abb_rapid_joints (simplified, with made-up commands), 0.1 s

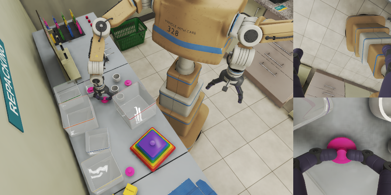R joints 82 24 -123 57 -55 13 10, 461 -330 830, -1 0 -100, -47 88 0, 12, tips 0 -16 129, 0 14 129. L joints 146 44 -123 128 -73 35 -102, 300 298 1151, 0 0 -100, 0 -100 0, 126, tips 0 75 146, 0 -74 147. Torso joints 585. Base. Camera 914 304 1925, -46 -32 -83, -52 85 -4
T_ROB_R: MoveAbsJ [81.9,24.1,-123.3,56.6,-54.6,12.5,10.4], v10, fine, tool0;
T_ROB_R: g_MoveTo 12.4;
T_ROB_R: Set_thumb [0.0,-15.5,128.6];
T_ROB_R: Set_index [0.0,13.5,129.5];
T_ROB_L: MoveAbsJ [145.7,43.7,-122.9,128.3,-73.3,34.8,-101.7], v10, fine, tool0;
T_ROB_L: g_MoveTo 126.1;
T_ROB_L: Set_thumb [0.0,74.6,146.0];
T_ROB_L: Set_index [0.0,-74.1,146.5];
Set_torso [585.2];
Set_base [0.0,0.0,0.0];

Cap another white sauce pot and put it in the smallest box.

T_ROB_R: MoveAbsJ [84.6,26.0,-123.2,61.3,-55.8,11.6,12.7], v200, fine, tool0;
T_ROB_R: g_MoveTo 0.0;
T_ROB_R: Set_thumb [0.0,-8.7,125.7];
T_ROB_R: Set_index [0.0,3.4,125.3];
T_ROB_L: MoveAbsJ [145.6,43.8,-122.9,128.4,-73.2,34.6,-101.6], v10, fine, tool0;
Set_torso [586.1];
